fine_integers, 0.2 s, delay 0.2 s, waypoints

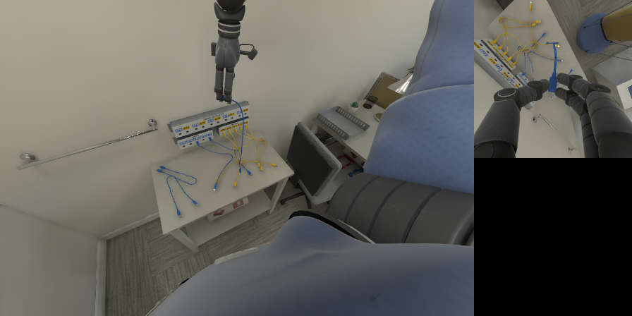R 620 -250 606, 5 8 -100, -80 60 0, 10, tips 0 -17 176, 15 16 178, -15 14 178. Base. Head -27 51. Camera 124 -42 910, 56 -28 -78, -45 -89 0
62008,-24960,60631,-13603,27387,713,965,0,-1711,17613,1517,1560,17768,-1517,1447,17755,0,0,0,-4697,8895

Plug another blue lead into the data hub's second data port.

62103,-25027,60588,-13605,27393,708,0,0,-595,17116,1517,614,17371,-1517,702,17456,1,3,3,-4689,8894
